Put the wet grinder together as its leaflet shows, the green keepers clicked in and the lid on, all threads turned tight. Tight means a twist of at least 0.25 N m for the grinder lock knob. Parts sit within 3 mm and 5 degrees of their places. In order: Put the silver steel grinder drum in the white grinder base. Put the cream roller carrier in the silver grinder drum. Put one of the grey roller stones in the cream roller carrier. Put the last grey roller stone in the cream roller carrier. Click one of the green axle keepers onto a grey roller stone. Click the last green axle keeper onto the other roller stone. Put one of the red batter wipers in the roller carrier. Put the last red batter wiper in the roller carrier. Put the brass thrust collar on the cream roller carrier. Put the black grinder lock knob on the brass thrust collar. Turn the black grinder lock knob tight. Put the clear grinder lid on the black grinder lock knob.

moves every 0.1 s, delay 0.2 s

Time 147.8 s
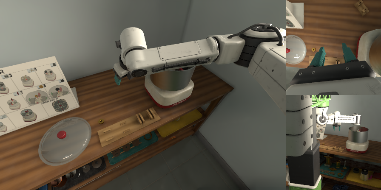C549 R474599351469589535574500567056e577545325

R468536473507494507500
R469535473506495507500
R468535472506495507500
R469534473506495507500
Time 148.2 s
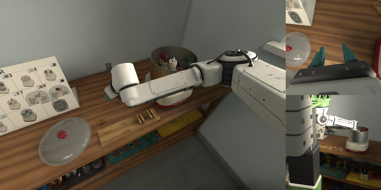C549 R460614340458582540569500573056e569561321

R471532475506496506500
R476527479505496505500
R482520484504497504500
R490512491502498503500
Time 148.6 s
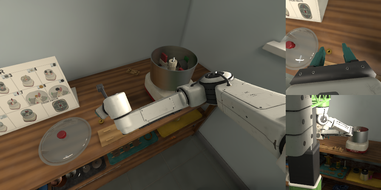C549 R448628329449574543564500577056e561575315

R495506496
hold
hold
hold
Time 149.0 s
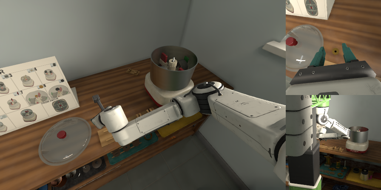C549 R444633326445571544562500578056e559579313

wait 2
R500503501
R499508502
R497515504
R496520506501500501500
R498521505
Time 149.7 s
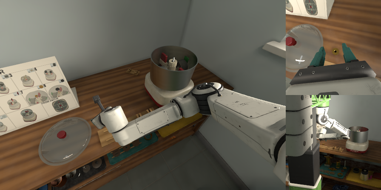C549 R444635326445571544562500578056e558580312

R499519502
R500513501
R500508500
hold
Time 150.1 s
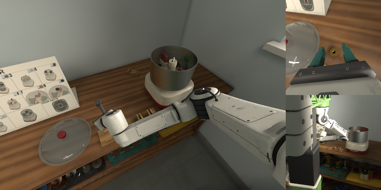C549 R443643328445570544562500578056e557584309

hold
R500500500500500500460
R500500500500500500460
R500500500500500500460
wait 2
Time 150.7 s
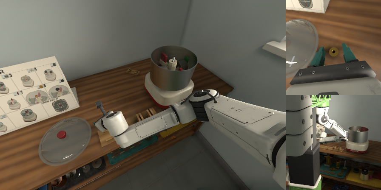C549 R442645328444570544562500578056e557584309

R500499500500500500460
R500499500500500500460
hold
hold
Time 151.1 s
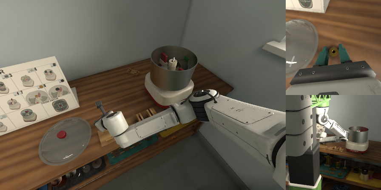C549 R442645328444570544562500578029e557584309

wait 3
R500495500
R501488500
R504475501500502500500
R507465503500505500500
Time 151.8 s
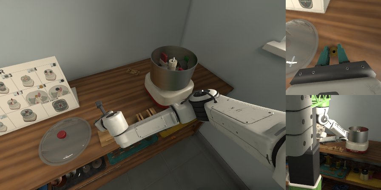C549 R442643328444570544562500578028e557583310

R515459508500507500500
R523458513500508500500
R530459517500509500500
R534462518500509500500
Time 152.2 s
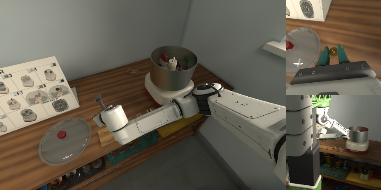C549 R447629330448570548568500574028e562577314

R536462519500509500500
R537461520500509500500
R537462520500509499500
R537462519500509499500
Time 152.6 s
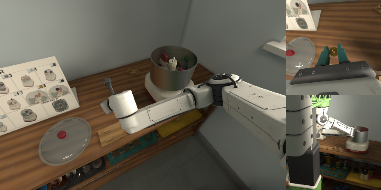C549 R461613338454570555577500564028e574569317

R537462519500509500500e526484499
R537462519500510500500e526482499
R537462520500510500500e524479500
R536461519500509500500e523477500
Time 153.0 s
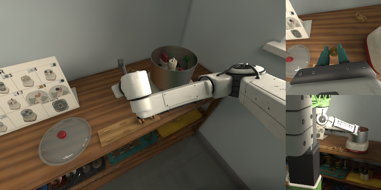C549 R477597346461570560584500554028e585561317

R537462519500509500500e524478498
R537463519500509500500
R539469520500509500500
R542476522500509500500
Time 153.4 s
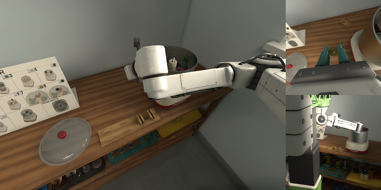C549 R492581354470570565591500542028e595552316

R546486523500509499500
R548493525501509499500
R549498525501509500500
R550499526500509500500
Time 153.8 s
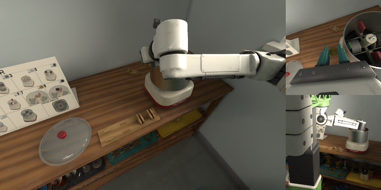C549 R510573363479570568595500530028e607548311

R549501525500509500500
R546503523500509500500
R538504518500507500500
R528503514500505500500
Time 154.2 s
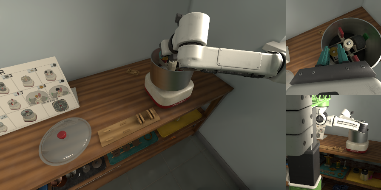C549 R531573374488570570598500518028e618548303

R516502508
R507501503
R502500500500501500500
hold
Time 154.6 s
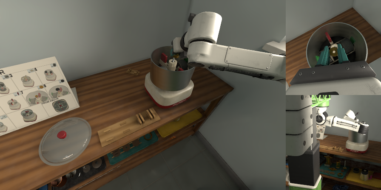C549 R541574379492570571599500512028e621548300

hold
hold
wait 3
R499501503
R499504506
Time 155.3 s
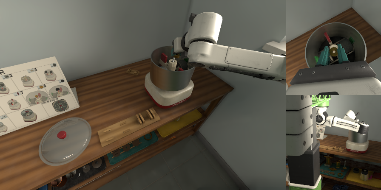C549 R541574379492570571599500511028e621548300

R498508510
R498510513
R497512511
R499514506
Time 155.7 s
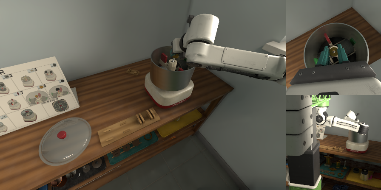C549 R540577383492570571599500511028e619550301

R500514502
R500513500
R500509500
R500506499
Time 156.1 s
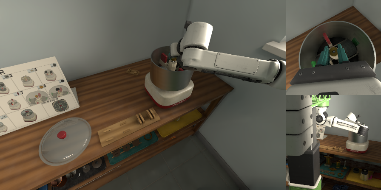C549 R540583385492570571599500511028e618553301

hold
R500500500
hold
hold
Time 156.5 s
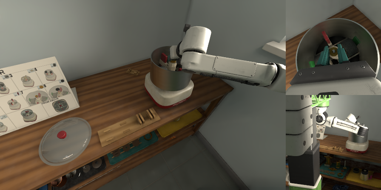C549 R540585385492570571599500511028e618554301

hold
R500500500500500500518
hold
hold
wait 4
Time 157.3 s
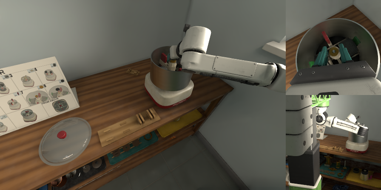C549 R540585385492570571599500511046e618554301

hold
R500496499
R500491499
R500482500
R500475500
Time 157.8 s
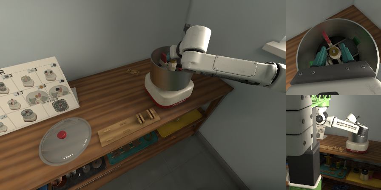C549 R540583385492570571599500511046e618553301

R500472500
R500473499
R500479500
R500487500
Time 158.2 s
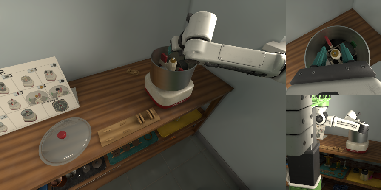C549 R540573385492570571599500511046e618546303

R500494500
hold
hold
hold
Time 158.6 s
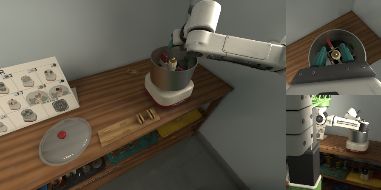C549 R540569385492570571599500511046e618544303

B500501500
B501504500
B504508500
B506512500
R499500500 B508516500
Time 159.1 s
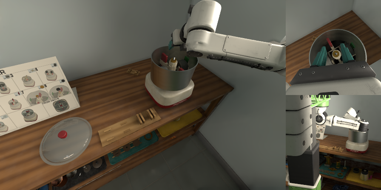C549 R540569385492570571599500511046e618544303

B510520500
B512525501
B513529501
B515532500
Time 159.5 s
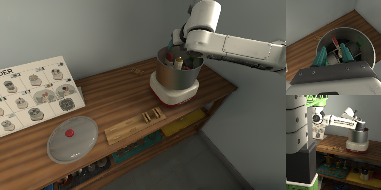C549 R540569385492570571599500511046e618544303

B518536500
B519540501
B520543501
B522546500
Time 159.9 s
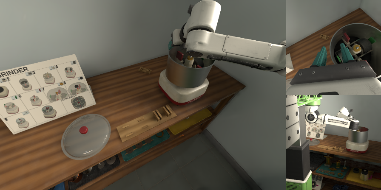C549 R540569385492570571599500511046e618544303

B524549500
B525553501
B526555501
B528557501
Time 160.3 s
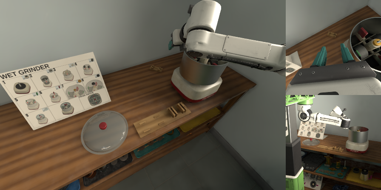C549 R540569385492570571599500511046e618544303

B529559501
B529561501
B530563501
B531565501
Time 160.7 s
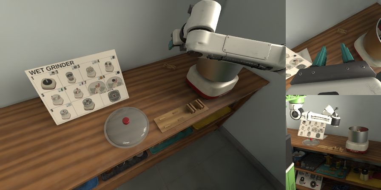C549 R540569385492570571599500511046e618544303

B531566501
B532566501
B532567501
B532567501
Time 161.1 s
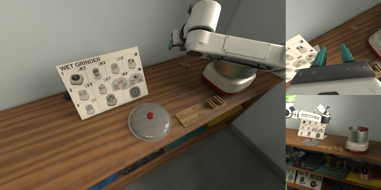C549 R540569385492570571599500511046e618544304

B532567501
B532567501
B532566501
B531566501
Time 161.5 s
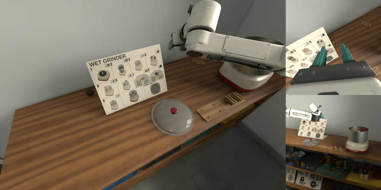C549 R540569385492570571599500511046e618544303

B531565501
B531563501
B530561500
B528560500
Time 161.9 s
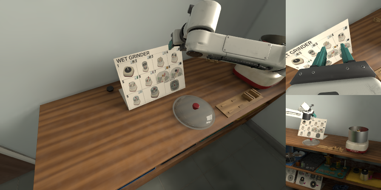C549 R540569385492570571599500511046e618544303

B527558501
B527555501
B526553501
B524550501
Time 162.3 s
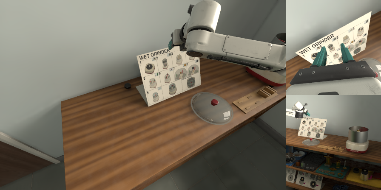C549 R540569385492570571599500511046e618544303

B522547501
B521544500
B519541500
B518537501
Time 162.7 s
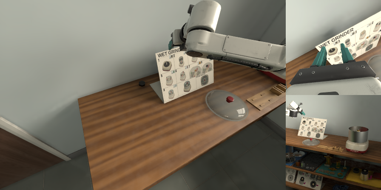C549 R540569385492570571599500511046e618544304

B516533501
B514530500
B512526500
B510521501
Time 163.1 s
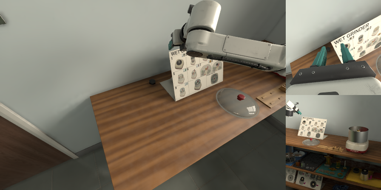C549 R540569385492570571599500511046e618544304

B509517501
B507514500
B504509500
B502504500
